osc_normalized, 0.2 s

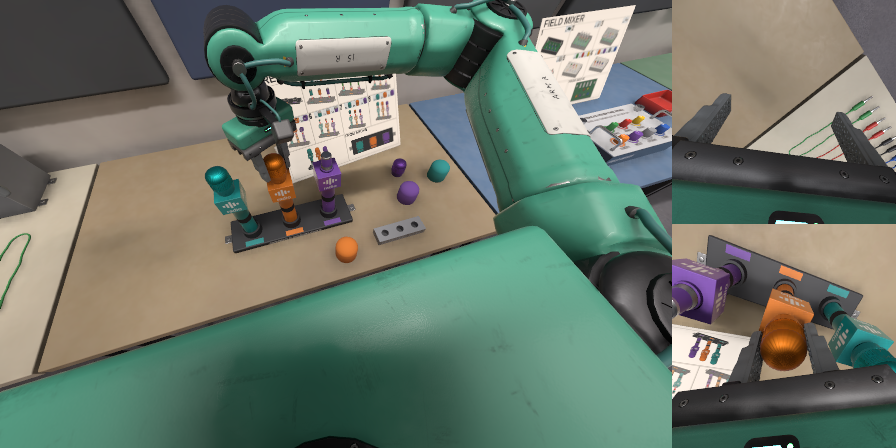R 475 2 224, 0 -1 -100, -50 87 -1, 43. L 448 460 297, -1 0 -100, -60 80 1, 110. Base. Camera 119 -18 567, 48 -15 -86, -30 -95 0

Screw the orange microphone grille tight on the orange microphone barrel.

[0.004, 0.001, -0.015, -0.003, 0.001, -0.110, 0.40, 0.000, 0.000, 0.000, 0.000, 0.000, 0.000, -1.00, 0.000, 0.000, 0.000]
